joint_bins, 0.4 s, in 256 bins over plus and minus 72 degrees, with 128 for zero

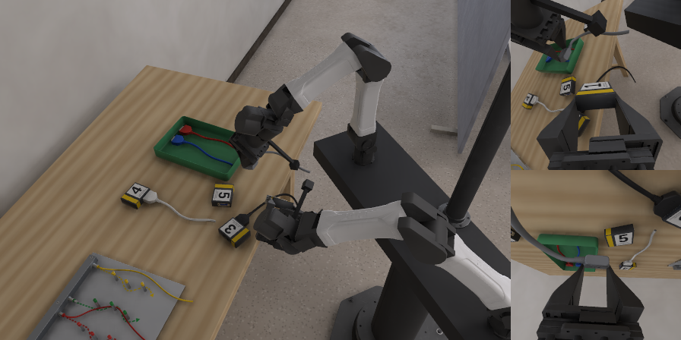R joints -4 2 117 31 117 41, 417 -378 131, 40 -48 -78, 79 62 2, 39. L joints 41 51 70 23 46 108, 397 -191 129, -13 -81 -58, -82 42 -40, 60. Camera 724 499 1096, -24 -64 -73, -92 39 -4

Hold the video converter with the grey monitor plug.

104 159 98 123 126 112 98 133 133 122 123 136 125 169
